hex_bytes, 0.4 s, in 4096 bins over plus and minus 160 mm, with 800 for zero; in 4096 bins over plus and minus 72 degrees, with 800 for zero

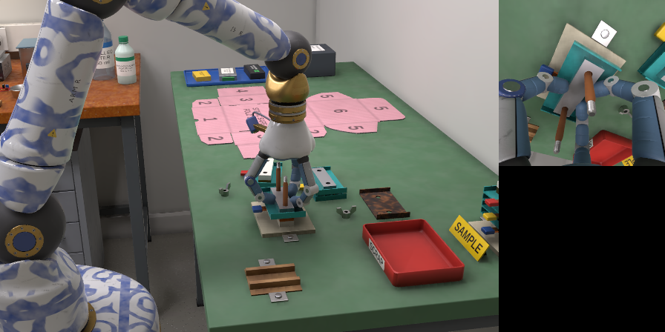R 54 481 993, 0 100 0, 99 0 14, 26, tips 0 -26 133, 15 10 132, -16 10 133. Base. Camera 1362, -1 38 92, 100 2 0

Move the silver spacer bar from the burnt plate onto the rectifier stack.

800800800800800800C958007A781F81A83880E7E1837810800800800
